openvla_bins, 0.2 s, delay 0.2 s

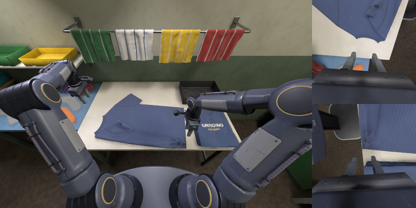R 192 162 653, 0 78 63, 0 -63 78, 40. L -449 -33 702, 0 66 76, 0 76 -66, 45. Base. Head 0 49. Camera 1579, 0 -66 -75

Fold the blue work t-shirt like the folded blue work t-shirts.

128 129 127 128 128 128 93 129 128 126 128 128 128 105 135 129 128 128 128
